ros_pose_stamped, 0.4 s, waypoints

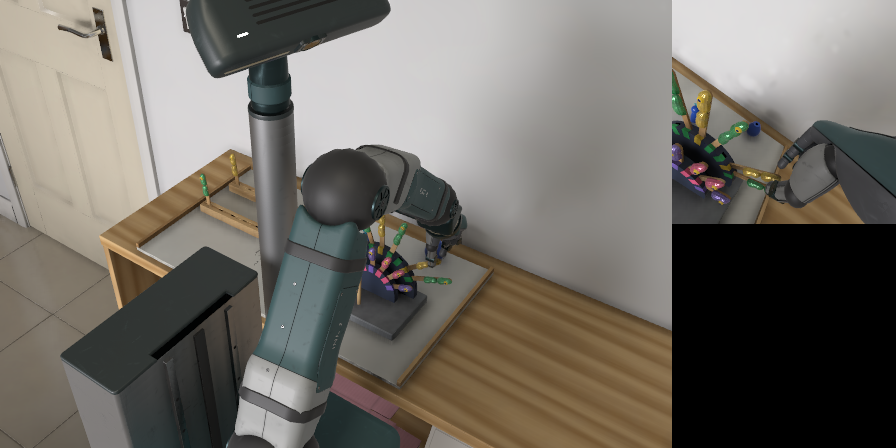R -26 580 158, -13 -1 -99, 6 100 -2, 12, tips 15 28 125, 15 65 126, 6 44 74. Base. Camera 443 -400 1075, -46 64 -62, 81 58 0
pose: {position: {x: -0.0257, y: 0.5803, z: 0.1582}, orientation: {x: -0.030, y: -0.998, z: 0.009, w: 0.062}}
gripper: {position: 0.0117}
thumb: {thumb_x: 0.0150, thumb_y: 0.0279, thumb_z: 0.1246}
index: {index_x: 0.0151, index_y: 0.0653, index_z: 0.1255}
middle: {middle_x: 0.0062, middle_y: 0.0440, middle_z: 0.0743}
base: {forward: 0.0000, left: 0.0000, turn_left: 0.000}

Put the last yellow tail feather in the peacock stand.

pose: {position: {x: -0.0118, y: 0.6406, z: 0.1612}, orientation: {x: -0.018, y: -0.999, z: -0.001, w: 0.045}}
gripper: {position: 0.0160}
thumb: {thumb_x: 0.0150, thumb_y: 0.0252, thumb_z: 0.1246}
index: {index_x: 0.0150, index_y: 0.0688, index_z: 0.1256}
middle: {middle_x: 0.0062, middle_y: 0.0439, middle_z: 0.0743}
